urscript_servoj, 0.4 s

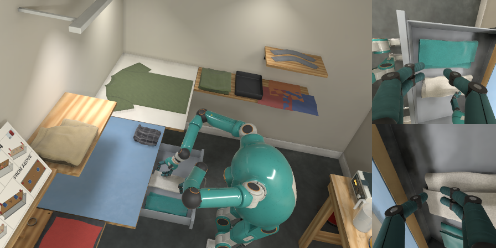R joints 96 53 -89 110 41 -69 -77, 564 -116 754, 54 0 -84, -83 17 -53, 24, tips 0 -21 146, 12 20 147, -12 20 146. L joints 121 58 -96 136 -102 73 105, 383 97 852, 21 0 -98, 98 -1 21, 36, tips 0 27 145, 12 -26 146, -12 -26 146. Torso joints 403. Base. Camera 423 1268 2351, 2 -77 -64, -98 -13 13
servoj([1.6731, 0.9249, -1.5562, 1.9114, 0.7225, -1.1985, -1.3404]) # right
rq_move(206) # right
set_thumb([0.000, -0.021, 0.146]) # right
set_index([0.012, 0.020, 0.147]) # right
set_middle([-0.012, 0.020, 0.146]) # right
servoj([2.1048, 1.0175, -1.6682, 2.3655, -1.7781, 1.2738, 1.8292]) # left
rq_move(181) # left
set_thumb([0.000, 0.027, 0.145]) # left
set_index([0.012, -0.026, 0.146]) # left
set_middle([-0.012, -0.026, 0.146]) # left
set_torso([0.403])
set_base([0.000, 0.000, 0.0000])

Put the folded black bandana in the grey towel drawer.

servoj([1.7084, 0.9878, -1.5422, 1.9690, 0.8023, -1.2112, -1.3906]) # right
set_index([0.012, 0.021, 0.147]) # right
set_middle([-0.012, -0.027, 0.146]) # left
